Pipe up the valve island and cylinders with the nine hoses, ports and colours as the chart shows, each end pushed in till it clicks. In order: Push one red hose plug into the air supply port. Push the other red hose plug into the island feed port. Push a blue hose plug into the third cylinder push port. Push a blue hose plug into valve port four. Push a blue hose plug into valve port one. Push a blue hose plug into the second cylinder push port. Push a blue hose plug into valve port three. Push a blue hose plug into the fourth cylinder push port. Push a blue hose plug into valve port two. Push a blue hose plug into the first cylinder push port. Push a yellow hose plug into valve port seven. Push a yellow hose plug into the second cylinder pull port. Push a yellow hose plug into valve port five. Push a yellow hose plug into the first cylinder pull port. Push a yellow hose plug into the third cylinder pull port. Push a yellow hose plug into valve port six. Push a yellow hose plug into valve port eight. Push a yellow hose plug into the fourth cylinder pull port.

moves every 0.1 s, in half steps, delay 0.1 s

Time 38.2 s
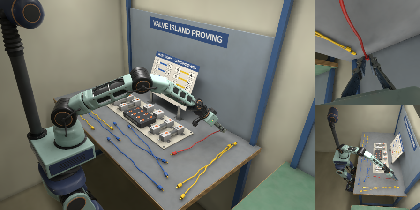C529 R596703546566571526463500593015e481607496

R440410487496492513500e467432440
R438412487495492511500e465440438
R439412488495492511500e461444445
R438412487496492513500e460448452
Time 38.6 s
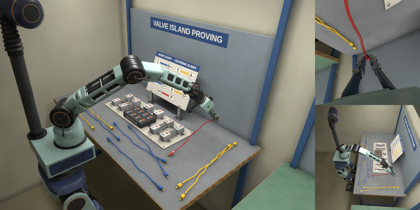C529 R583682543559576527458500591015e473591484

R436416488496492513500e461456454
R432416490495494514500e460460461
R429418493493496516500e459460477
R425422497490496519500
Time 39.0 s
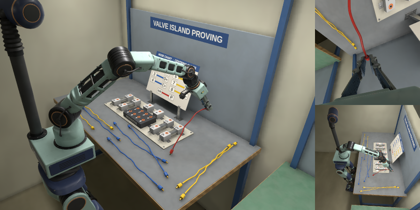C529 R569663540551582527453500588015e464580475

R419428500489498523500
R414440505488504527500
R408456514485508530500
R404474527485512530500
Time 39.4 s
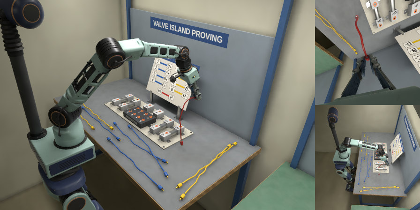C529 R552647540538590520453500588015e455572475

R402486538488516527500
R399496547490520524500
R400502551493522518500
R403506551495520514500
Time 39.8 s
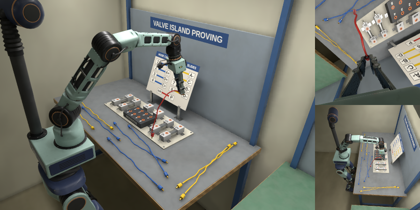C529 R531643548521597509464500593015e451568483

R406508554497520511500
R409512556499522510500
R410516558497522511500
R417526559497524514500
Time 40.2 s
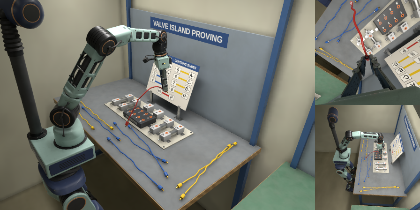C529 R510645560514599503479500598015e445565490

R426542559499526518500
R446560553500526523500
R475574543500526525500
R502584533503524528500
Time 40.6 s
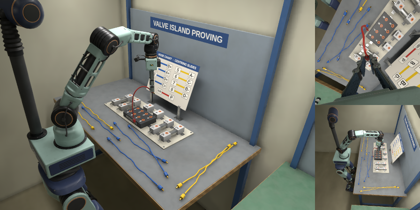C529 R494654573501600500499500600015e448568499

R523590525505522530500
R531584522506522528500
R530576526505524527500
R522562532506526523500
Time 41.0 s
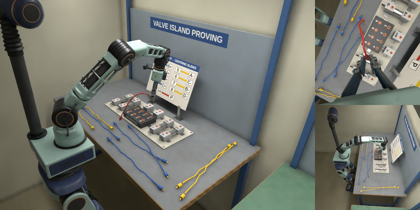C529 R497673579479598503516500599015e464584505

R516550538507530521500
R512540539509530520500
R509536542510532518500
R505528544510532515500
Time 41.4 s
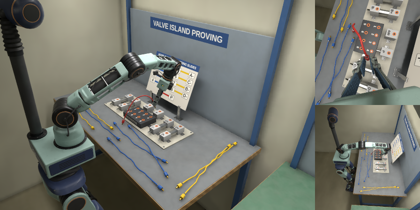C529 R501685587464592514537501593015e473599510

R502522544510532515500
R499518544512534514500
R496520547512534514500
R494518550511534511500
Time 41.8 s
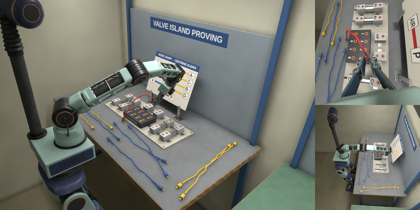C529 R501690597459586530559500581015e477606510

R492516554510534510500
R489512557510536510500
R484510562511536508500
R478504571509536503500
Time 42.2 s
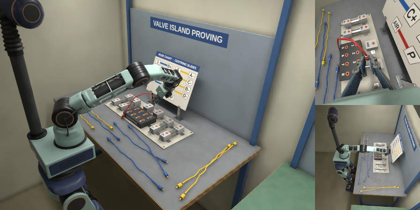C529 R500694609462579547578501562015e478607509

R470498585503536500500
R469506581501532499500
R478524554501522499500
R490530524
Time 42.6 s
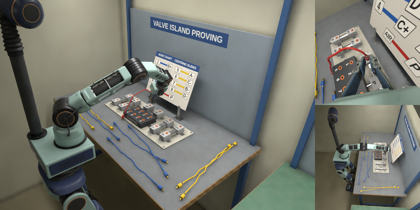C529 R494695626474577559592500540015e475604514

R497526509500504500500
R500514503
R499506499
hold
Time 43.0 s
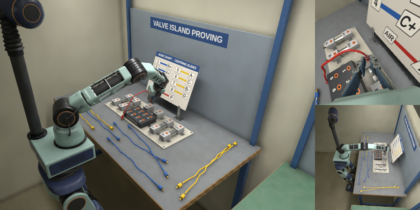C529 R493700629477577560593500535015e474606517

R500500500
hold
hold
hold
hold
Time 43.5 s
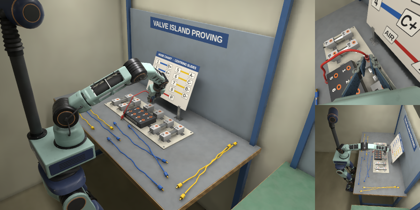C529 R493700629477577560593500536015e474606517

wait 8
R499514501504500501500
R496526501509500503500
R497524500
R500510500
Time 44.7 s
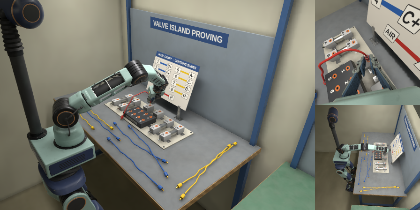C529 R492703629477575562593500536015e476609516

R500508500
R500512500
R500514500
R501516499
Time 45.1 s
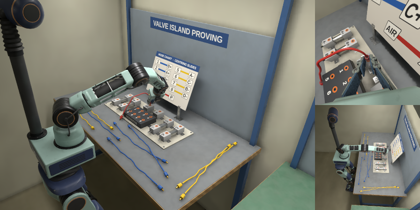C529 R492706629476574563593499536015e477611515

R501516499
R501512499497500500500
hold
hold
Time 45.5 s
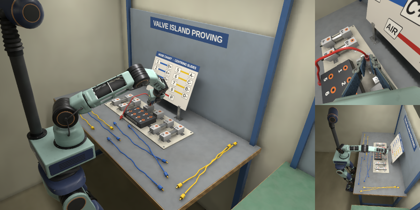C529 R492707629476574563593500536015e478612516

R501514499
R501522499496500499500
R501528499
R501534499
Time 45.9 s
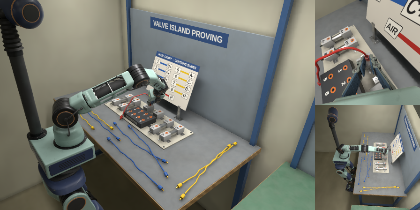C529 R492708629476574563593499536015e478613516

hold
hold
hold
hold
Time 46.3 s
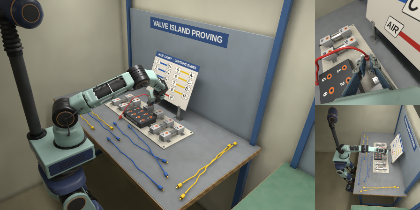C529 R492709629476574563593499536015e478614516

R500512497497500500500
R501502499
R500498500499500501500
R500496500
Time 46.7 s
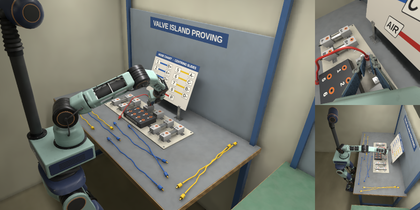C529 R492709630476574563593500536015e478613516

R500496500500500500500
hold
hold
R501496499500500500514
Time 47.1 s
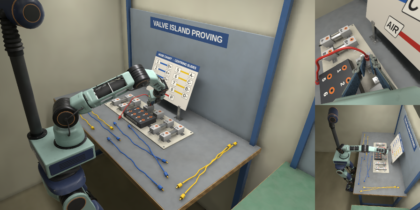C529 R492709630476574563593500536015e478613516

hold
hold
hold
hold
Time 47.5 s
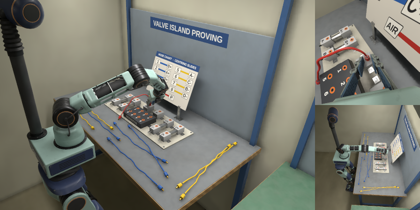C529 R492708629476574563593500536030e478613516

hold
R501494493
R505480483497504500500
R504462467493510499500
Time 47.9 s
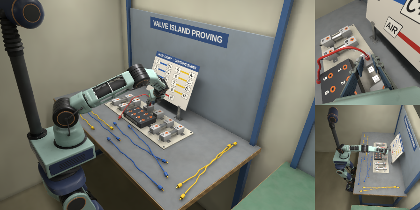C529 R493707628476574563594500535030e478612515

R495448453486516495500
R481450454479524493500
R464464465477528495500
R454478475476528496500
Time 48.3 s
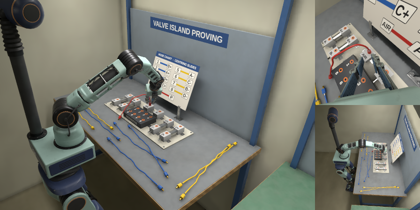C529 R490697619488582557598500521030e470595513

R452486481473528496500
R449488484473528499500
R446490487473528499500
R446492487475528500500
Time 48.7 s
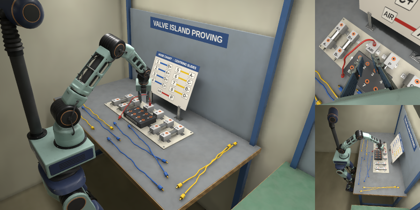C529 R479694615500591542600501500030e450579521

R446492489475528500500
R446494489475530503500
R448496491476528505500
R448500491475528506500
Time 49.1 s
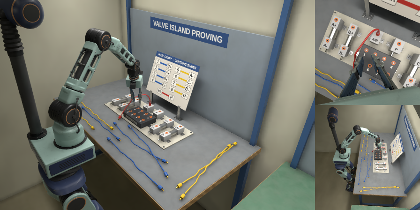C529 R467693612505597524597500478030e433574530

R449500489473528507500
R449502489475528509500
R450504491477528509500
R452508489478528512500
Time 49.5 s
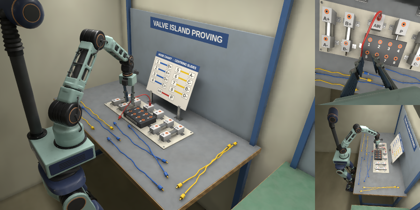C529 R456693610502600504590500457030e425576538

R453510491479528513500
R459520491480528514500
R463532489480528514500
R473542490483524514500
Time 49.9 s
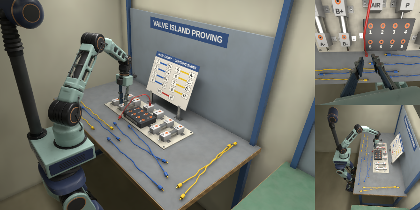C529 R446696608491599489579500439030e423581544

R483546495487520513500
R494542497492514509500
R499530499496508504500
R499514499497504503500
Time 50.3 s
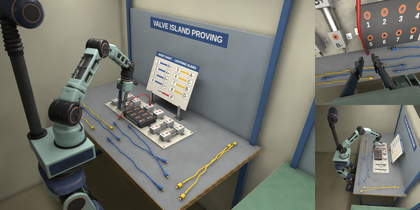C529 R443706607482597482570500428030e426590551

R500504500
hold
hold
hold
R496526490508502491497
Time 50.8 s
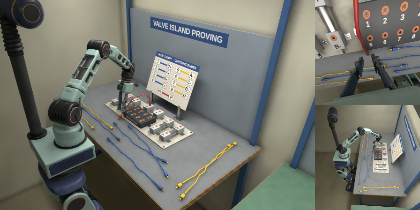C529 R443707607481596481569500428030e427592552

R493552485514502486500
R491550486511502489500
R496536496
R499522499
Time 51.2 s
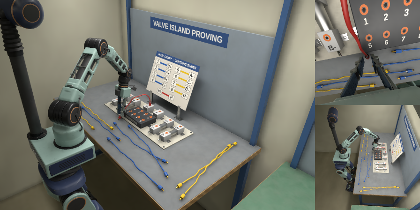C529 R441715604487598488568500427027e425589550

R500512500
hold
hold
hold
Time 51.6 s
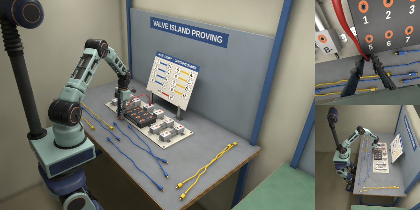C529 R441718604488599488568500427027e425590552

R499500499500500500473
hold
R500500500
hold
hold
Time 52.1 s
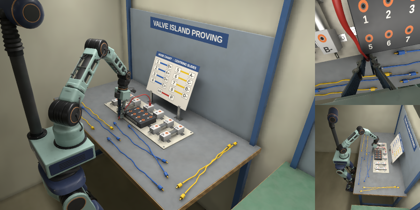C529 R441718604488599489568500427016e425590551

hold
R500488500501500499500
R499466499503500497500
R503440497506500494500
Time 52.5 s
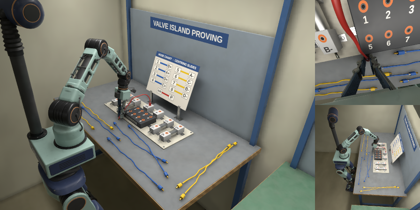C529 R441717604488599489568500427015e425589551

R514422497508502491500
R535420498511502486500
R562436499517502480500
R582456499519502477500
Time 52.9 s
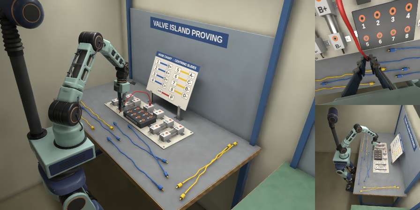C529 R445702604495600496567500426015e421579542

R593470499519502477500
R596480501521502476500
R598486500521504476500
R599490499521504476500
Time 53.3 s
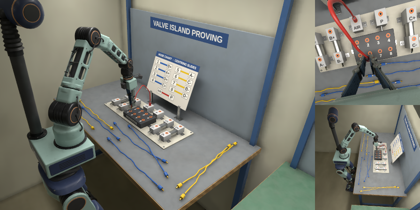C529 R464694604512599511566500425015e420572535

R598490503521502476500
R599492504522502474500
R596496507521502476500
R594504516518504476500
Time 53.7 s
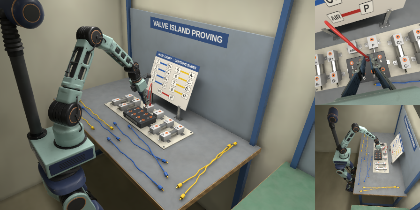C529 R486692604530592526565500424015e423571533

R588514530515504479500
R567528532511502486500
R536540521507500493500
R513538510
